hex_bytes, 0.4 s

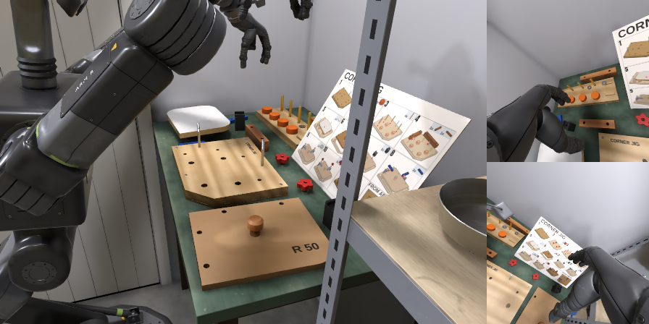R 56 58 734, 0 100 0, 95 0 30, 96, tips 15 -12 123, 21 106 124, 4 106 125, -13 107 122, -28 104 102. L 34 213 1031, 0 100 0, -68 0 -73, 76, tips 15 0 124, 24 -90 126, 6 -93 125, -10 -40 66, -21 -39 60. Base. Camera 492, 0 47 88, 100 -1 0

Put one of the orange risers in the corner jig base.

8098048018008008000008008008008008008008008008008008008008008008006234A8A738148075D25ED8017928037FB8248017FF8318008078067F0800800800800800800
